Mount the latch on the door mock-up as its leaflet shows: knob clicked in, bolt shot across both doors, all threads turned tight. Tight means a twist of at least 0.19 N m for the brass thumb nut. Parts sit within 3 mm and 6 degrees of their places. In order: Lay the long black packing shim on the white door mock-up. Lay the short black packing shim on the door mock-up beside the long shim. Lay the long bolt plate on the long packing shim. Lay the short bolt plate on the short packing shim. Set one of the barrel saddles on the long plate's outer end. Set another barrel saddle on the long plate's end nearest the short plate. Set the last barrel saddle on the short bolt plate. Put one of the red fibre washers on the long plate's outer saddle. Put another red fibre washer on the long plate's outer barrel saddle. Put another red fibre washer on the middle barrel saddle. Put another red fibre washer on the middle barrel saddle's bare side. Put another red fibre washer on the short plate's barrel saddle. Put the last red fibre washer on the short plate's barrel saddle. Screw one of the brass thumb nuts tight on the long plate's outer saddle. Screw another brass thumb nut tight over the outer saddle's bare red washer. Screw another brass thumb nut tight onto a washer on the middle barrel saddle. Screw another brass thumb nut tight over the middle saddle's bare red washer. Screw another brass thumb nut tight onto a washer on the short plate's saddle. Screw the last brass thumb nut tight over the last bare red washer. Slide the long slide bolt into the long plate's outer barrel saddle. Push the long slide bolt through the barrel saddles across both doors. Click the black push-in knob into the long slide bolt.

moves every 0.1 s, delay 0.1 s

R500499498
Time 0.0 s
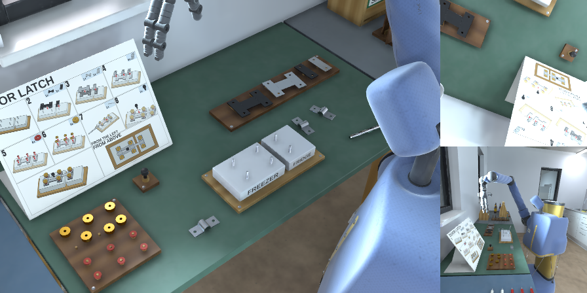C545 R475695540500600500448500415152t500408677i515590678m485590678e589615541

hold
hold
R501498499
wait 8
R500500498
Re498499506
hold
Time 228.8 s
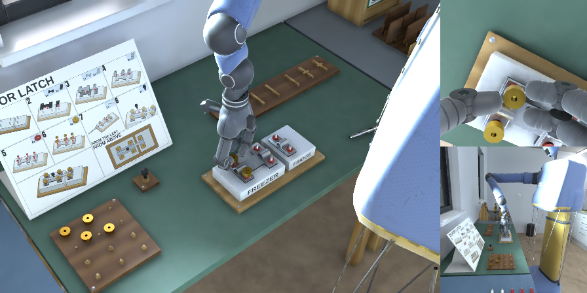C545 R510761501500600500529500596021t500477659i515521660m485521660e542611582

R500498498501449500500
R500499498500449500500m500499500
R500499499500449500500e492486495
R501499499500458500500t500505500i500495500m500495500
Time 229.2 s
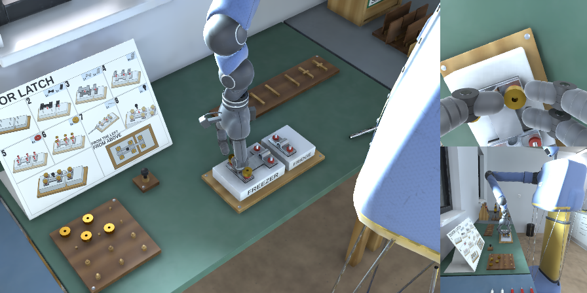C545 R510761501500600500456500590019t500479659i515520660m485520660e537605579

R501499499500478500500e502500502
Ri500495500m500495500e510510508
Rt500499499i500495500m500498500e511511509
R500499499500510500500t500501498i500499499m500499499e510512507
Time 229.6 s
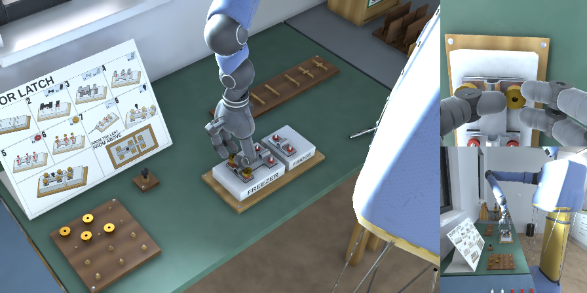C545 R510761501500600500440500580013t500481660i515516661m485516661e539607580

R500499499500529500500t500504497i500498498m500498498
R501499498500544500500t500505497m500498498
R500498499500550500500i500498499m500497499
R500499499500551500500t500505497i500497498m500496498
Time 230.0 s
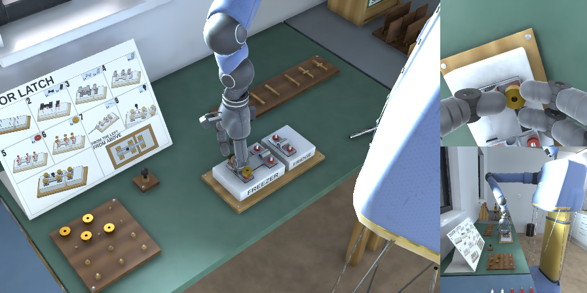C545 R510761501500600500490500599012t500481659i515515660m485516660e543613583

R500499499500551500500e510513505
R501499499500551500500t500506497i500496498m500495498
R501499499500552499500
R501499499500551499500e510513505
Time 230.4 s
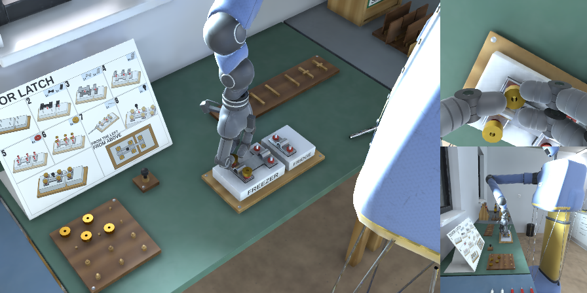C545 R510761501500600500560500580011t500481659i515515660m485515660e547618585

R501499499500551500500
R501499499501551500500e509511505
R501499499500551500500
R501499498500551500500e508512502
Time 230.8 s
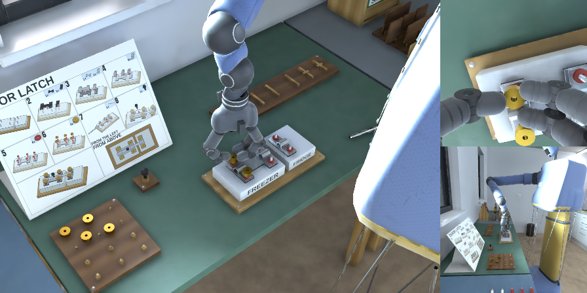C545 R510761501500600500598500518011t500481659i515515660m485515660e550623586

R501499498500551500500
R501499498500549499500
R501499498500548499500e508511503
R501499498500549500500
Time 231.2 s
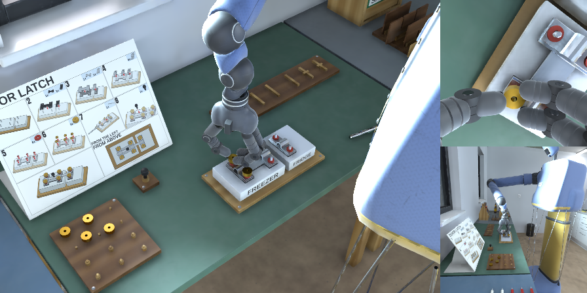C545 R510761501500600500585500448011t500481659i515515660m485515660e553628587

R501499498500549500500e508509503
R501499498500547500500
R501499498500546500500e502500501
R501499498500546500500
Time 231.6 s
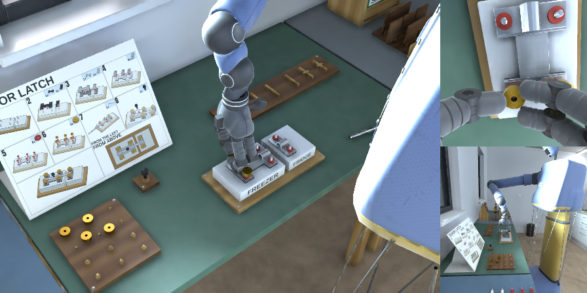C545 R510761501500600500531500405011t500481659i515515660m485515660e555631587

R500499498500546500500e505506501
R500499498500548500500
R500499498500549500500e507509502
R500499498499549500500
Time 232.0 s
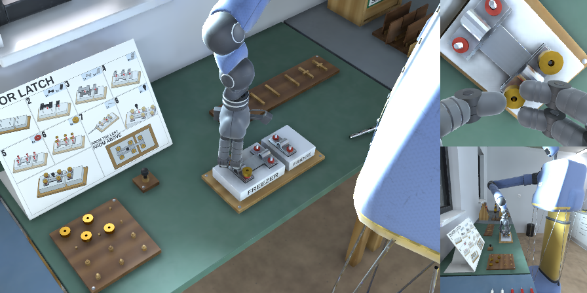C545 R510761501500600500463500407011t500481659i515515660m485515660e557634588

R500499498499548500500
R500499498500549500500e507509502
R500499498500549500500
R500499498500548500500
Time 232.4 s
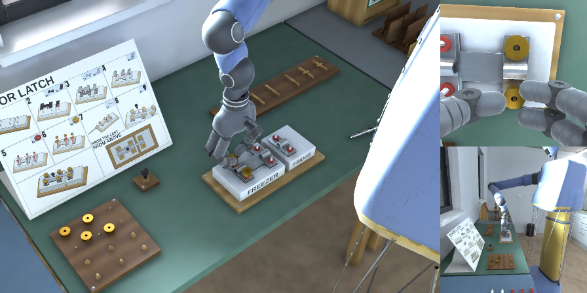C545 R510761501500600500411500453011t500481659i515515660m485515660e559638588

R500499499500548500500e508508502
R500499499500549500500
R500499499500549500500m500496498
R500499499500536500500t500503499i500498499m500498499e507506502
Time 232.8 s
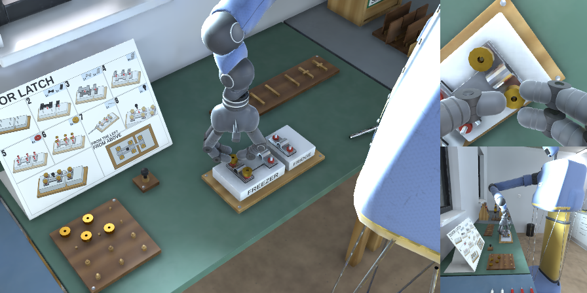C545 R510761501500600500403500523011t500481659i515515660m485515660e561642588

R500499499500517500500t500499500i500501500m500501500
Rt500498500i500502500m500502500
Rt500497500i500504500m500503500
Rt500496500i500505500m500506500
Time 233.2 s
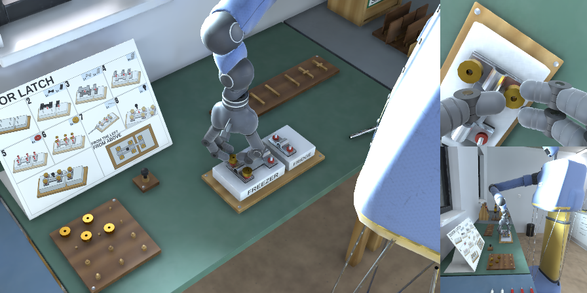C545 R510761501500600500407500537014t500479659i515516660m485517660e561642588

R501499498500500500500t500498500
Ri500503500m500503500
R500498499500488500500
R500498499500468500500
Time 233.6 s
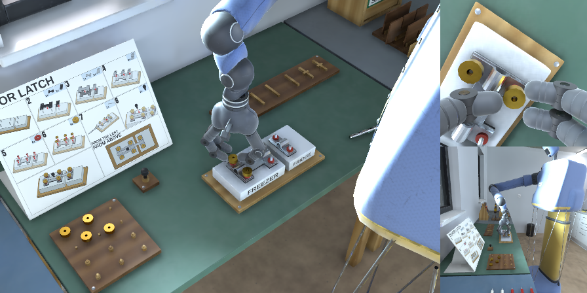C545 R510761501500600500405500531021t500477659i515521660m485521660e561642588

R500499499500455500500e498493501
R500499498500452500500
R500499498500452500500e496490501
R501499499500451500500
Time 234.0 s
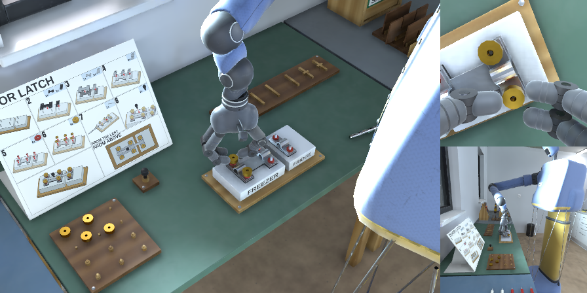C545 R510761501500600500406500465021t500477659i515521660m485521660e559639588

R501498499500451501500
R501499499500452500500e497490501
R501499499501452500500
R499498499501451500500
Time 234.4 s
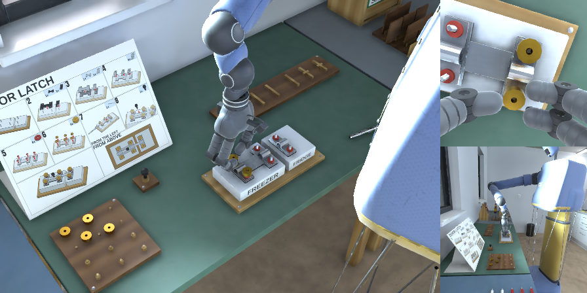C545 R510761501500600500452500412021t500477659i515521660m485521660e557635588

R500499498500452500500e497491501
R500499498500451500500
R500498499500450500500e496489500
R500498499500450500500
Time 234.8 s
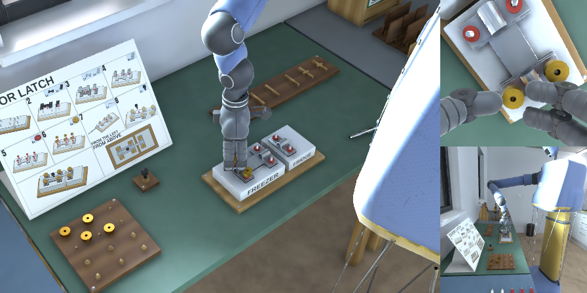C545 R510761501500600500522500402021t500477659i515521660m485521660e554631587

R500499499500451500500e496489500
R501499499500451501500
R500498499500451501500e497489500
R501499498500450500500
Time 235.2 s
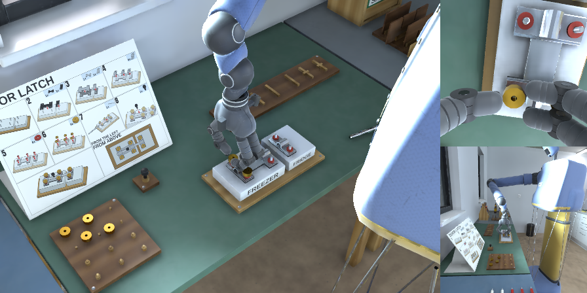C545 R510761501500600500581500442021t500477659i515521660m485521660e552626587

R500499499501450500500e493488498
R500499499500449500500
R500498498500449500500
R501499499500450500500e494489497
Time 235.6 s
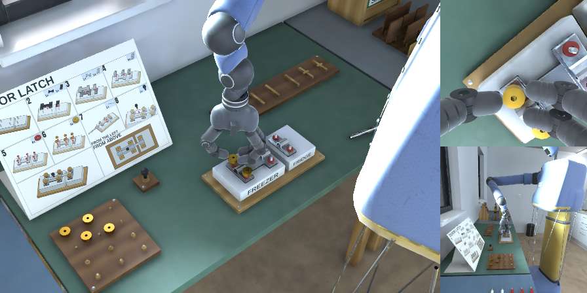C545 R510761501500600500599500512021t500477659i515521660m485521660e549621585

R500499499500449501500
R500499499500449500500e493487497
R500498498500449500500
R501498498500449500500
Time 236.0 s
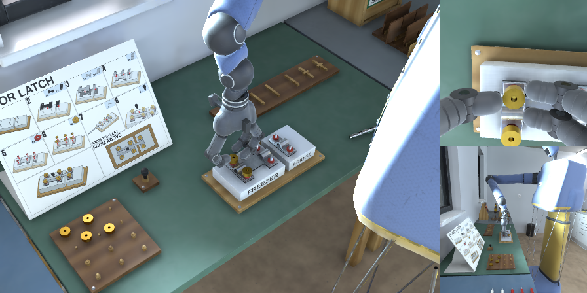C545 R510761501500600500565500576021t500477659i515521660m485521660e545616583

R501498499500450501500t500502499i500499500m500499500e494486496
R501499499500449501500
R500499498500449500500
R500499499501449500500m500499500
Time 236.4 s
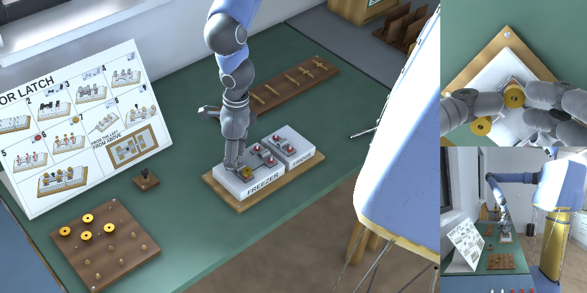C545 R510761501500600500496500600019t500479658i515520660m485520660e541610581

R500499499501450500500
R500499499500456500500t500504500i500495500m500495500
R500498498500474500500
R501498498500491500500m500495500e506505505
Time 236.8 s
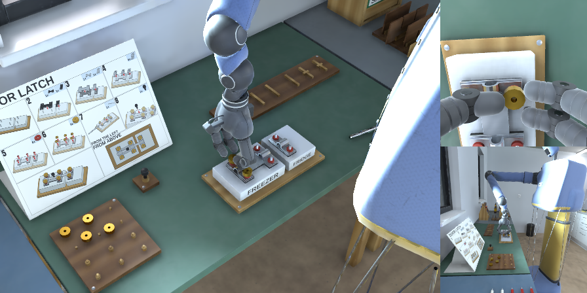C545 R510761501500600500441500581014t500480659i515517660m485517660e538607579

R501499499500498500500t500499500i500495500m500499500e511511509
R501499499500506500500t500500499i500500501e512513509
R501499499500525500500t500502498i500499499m500498498
R501500499500542500500t500505498i500497498m500496498
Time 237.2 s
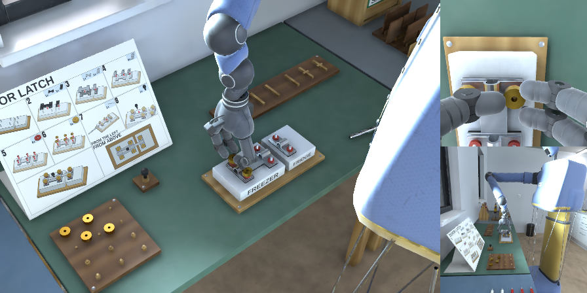C545 R510761501500600500452500588012t500481658i515515661m485516660e542611582

R500500499500550500500t500505498m500496498
R500499499500551500500i500496498e511512507
R500499499500551500500m500496498
R501499499500551500500t500505498i500495498m500495498
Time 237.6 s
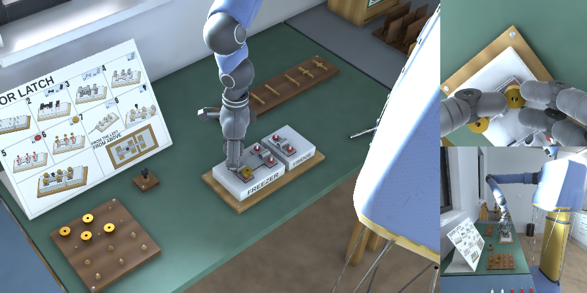C545 R510761501500600500524500597012t500481658i515515660m485516660e546617584

R501499499500551500500e511514505
R501499499500551499500
R501499499500551499500e507511502
R501500499500551500500
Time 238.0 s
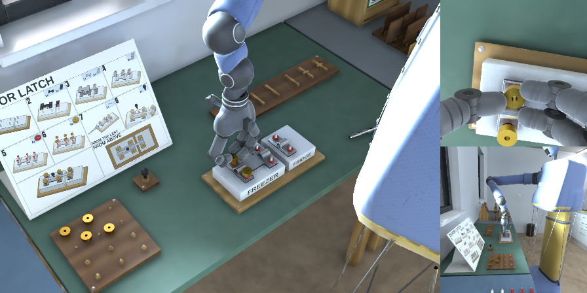C545 R510761501500600500583500555011t500481658i515515661m485515660e549622586

R501500498500551500500
R501500498500551500500e508511503
R501500498500551499500
R501500498500550499500
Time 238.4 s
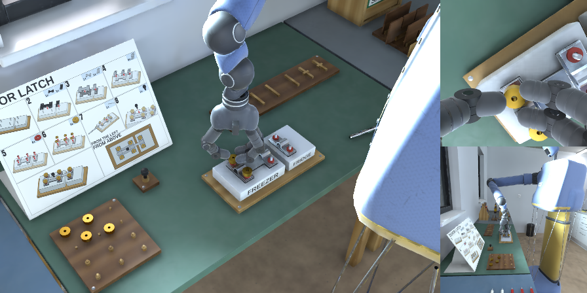C545 R510761501500600500599500484011t500481658i515515660m485515660e552627587

R501500498500549499500
R501500498500548500500e508511502
R501500498500546500500e504505501
R501500498500545500500e502501501
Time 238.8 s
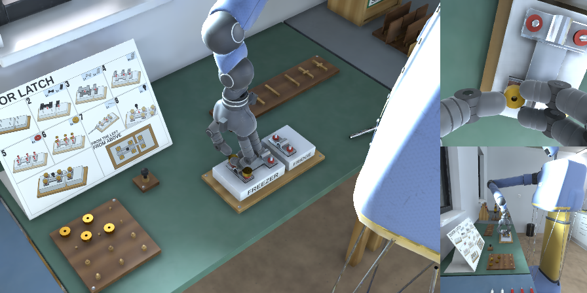C545 R510761501500600500566500424011t500481658i515515661m485515660e555631587

R501500498500547500500
R501500498500548500500e507508502
R501500498500549500500
R501500498500549500500
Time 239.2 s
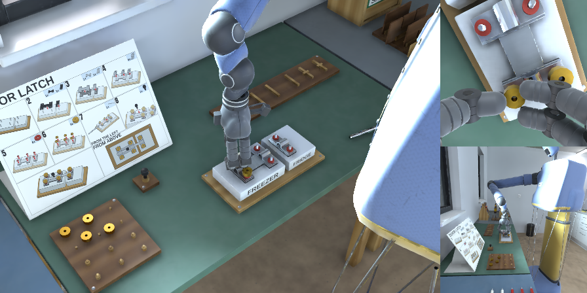C545 R510761501500600500502500400011t500481658i515515661m485515660e556633588

R501500498499549500500e508510501
R500500498499548500500
R500500498500548500500
R500500498500549500500e507510501
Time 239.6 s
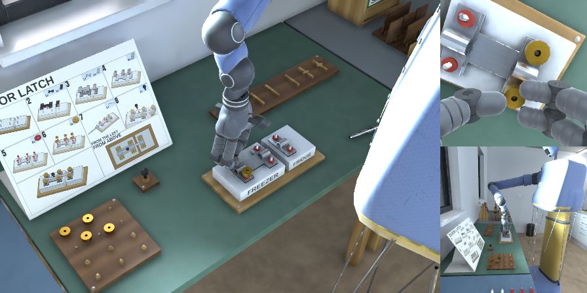C545 R510761501500600500436500423011t500481658i515515661m485515660e559637588

R500500498500549500500
R500500498500549500500
R500500498500549500500e509509503
R500500498500548500500
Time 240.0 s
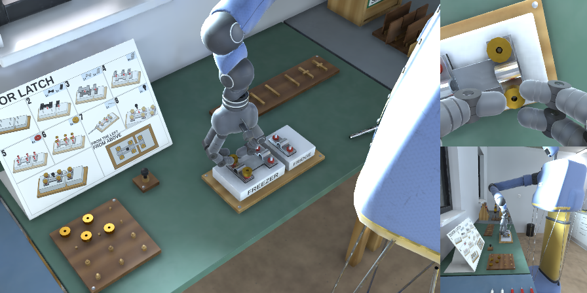C545 R510761501500600500401500484011t500481658i515515661m485515660e561641588

R500500499500548500500
R500500499500540500500t500503499i500498499m500498499e506505502
R500500499500522500500t500501500i500499500m500499500e501496502
Rt500499500i500501500m500501500
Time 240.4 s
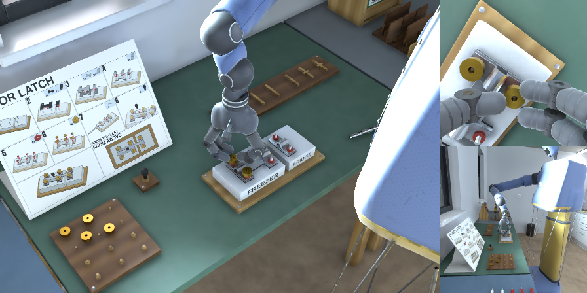C545 R510761501500600500407500538012t500481659i515515661m485515660e561643588

Rt500497500i500503500m500503500e500495502
Rt500495500i500505500m500505500
R500498498t500497500i500506500m500505500
Ri500504500
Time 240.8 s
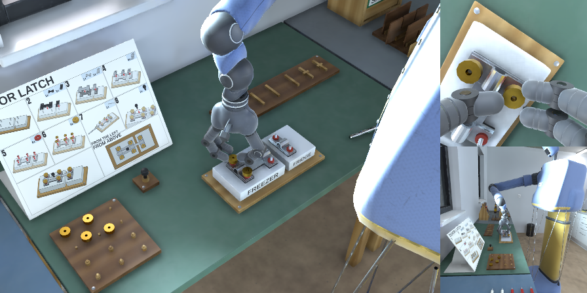C545 R510762501500600500407500538019t500477659i515519661m485519660e561641588

hold
R500499499500491501500
R500499499500472501500
R501498499500456500500e498492501
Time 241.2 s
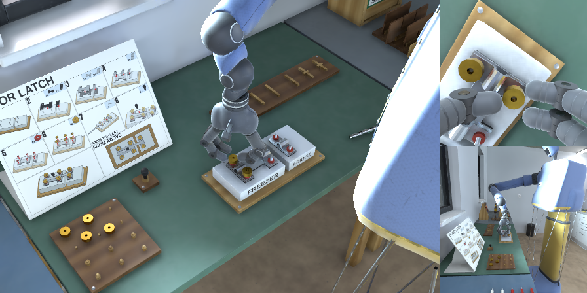C545 R510762501500600500402500521021t500477659i515521661m485521660e561641588

R500498498500450500500
R500499498500450500500e496489501
R500499499501451500500
R500499499501451500500
